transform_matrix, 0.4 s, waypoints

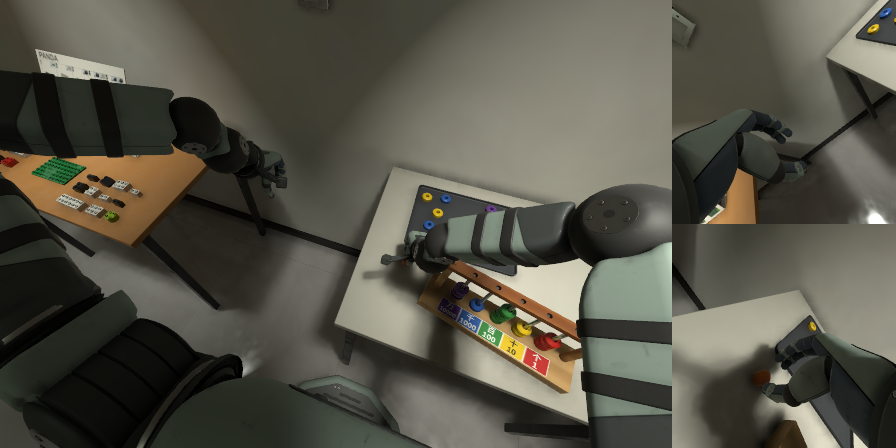R 523 -31 49, 0 0 -100, 99 15 0, 31, tips 13 18 104, 20 61 106, 5 61 105, -9 34 55. L 475 306 239, 1 0 -100, -99 -13 -1, 38, tips 13 -14 104, 20 -64 106, 5 -65 105, -8 -34 55. Base. Head 21 54. Camera 122 27 692, 54 20 -81, 35 -94 0
right matrix: -0.153 0.988 0.001 0.523 0.988 0.154 -0.004 -0.031 -0.004 0.000 -1.000 0.049; gripper: 0.031; thumb: 0.013 0.018 0.104; index: 0.020 0.061 0.106; middle: 0.005 0.061 0.105; ring: -0.009 0.034 0.055
left matrix: 0.133 -0.991 0.007 0.475 -0.991 -0.133 0.002 0.306 -0.001 -0.007 -1.000 0.239; gripper: 0.038; thumb: 0.013 -0.014 0.104; index: 0.020 -0.064 0.106; middle: 0.005 -0.065 0.105; ring: -0.008 -0.034 0.055
base: 0.000 0.000 0.000
head: 0.359 0.949

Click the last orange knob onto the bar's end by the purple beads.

right matrix: -0.153 0.988 0.001 0.524 0.988 0.153 -0.003 -0.032 -0.003 0.001 -1.000 0.025; thumb: 0.013 0.017 0.104
left matrix: 0.133 -0.991 0.007 0.475 -0.991 -0.133 0.003 0.306 -0.002 -0.007 -1.000 0.239; ring: -0.008 -0.033 0.055
head: 0.357 0.948
